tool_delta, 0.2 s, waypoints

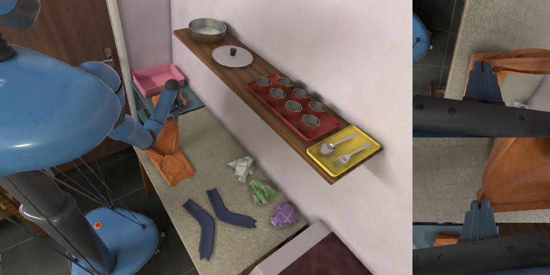R -110 970 1009, 4 100 3, -76 5 -64, 3. L -327 969 833, 33 90 28, 69 -43 59, 3. Base. Camera 1147, 5 75 66, 100 -7 0

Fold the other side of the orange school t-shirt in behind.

R514497488501500500499 L486498487498500500502 B500500500
